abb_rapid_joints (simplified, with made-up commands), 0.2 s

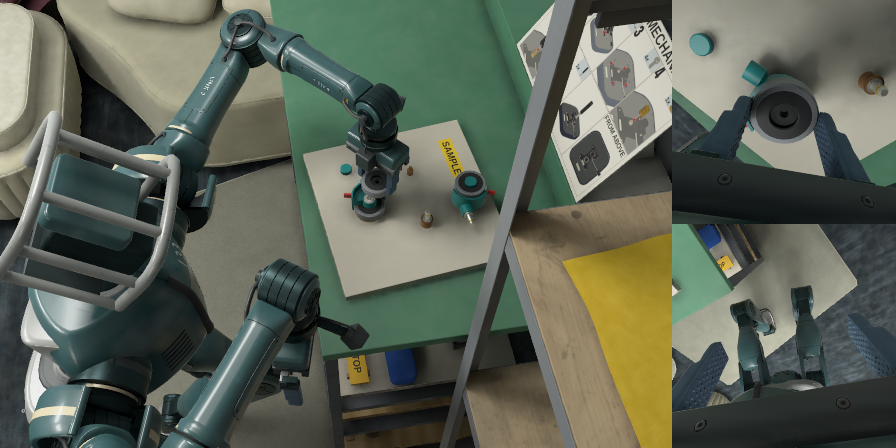R joints 144 31 -103 101 -42 97 -112, 338 -100 290, 0 0 -100, 0 -100 0, 110. L joints 129 68 -119 108 -75 93 -88, 411 352 110, 0 1 -100, 83 -56 0, 59. Torso joints 249. Base. Camera 470 -532 1337, -9 53 -84, 99 11 -3
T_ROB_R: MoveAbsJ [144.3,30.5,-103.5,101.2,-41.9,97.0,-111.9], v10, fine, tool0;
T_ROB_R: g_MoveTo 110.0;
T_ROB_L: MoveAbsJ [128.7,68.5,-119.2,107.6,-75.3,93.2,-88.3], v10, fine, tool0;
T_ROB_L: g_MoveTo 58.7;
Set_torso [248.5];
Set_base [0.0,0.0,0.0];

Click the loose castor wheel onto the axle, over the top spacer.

T_ROB_L: MoveAbsJ [128.7,69.0,-118.7,111.3,-74.7,93.0,-85.0], v100, fine, tool0;
T_ROB_L: g_MoveTo 48.1;
Set_base [-0.1,0.0,0.0];
